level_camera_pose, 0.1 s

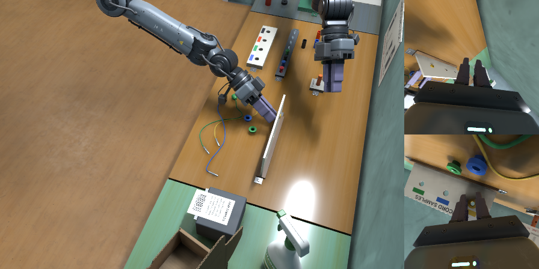R 178 841 711, 66 51 -56, 30 50 81, 21. L 326 721 703, -1 71 -71, 44 -63 -64, 16. Camera 888, -2 79 61, 100 3 0
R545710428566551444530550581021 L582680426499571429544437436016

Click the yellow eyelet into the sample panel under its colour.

R544711428566551444530550581000 L581680426499571429544437436016
